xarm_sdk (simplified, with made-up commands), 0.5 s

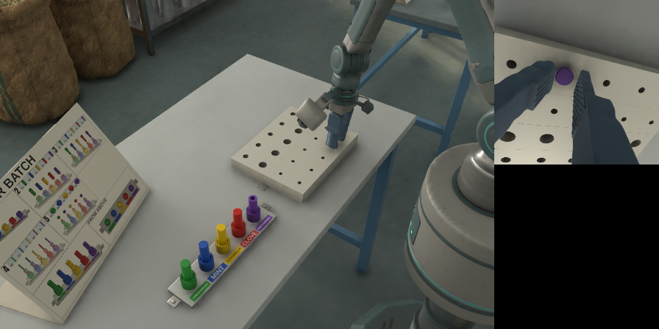R 424 -157 61, 4 16 -99, 25 95 16, 25. Base. Camera 220 849 929, 31 -66 -68, -92 -39 -4
arm.set_servo_cartesian([424.3, -157.5, 60.8, 170.7, 0.1, 165.2])
arm.set_gripper_position(239)
base.move(0.0, 0.0, 0.0)

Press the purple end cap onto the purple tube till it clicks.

arm.set_servo_cartesian([424.9, -160.1, 48.6, 170.8, 0.2, 165.2])
base.move(0.2, 0.1, 0.0)
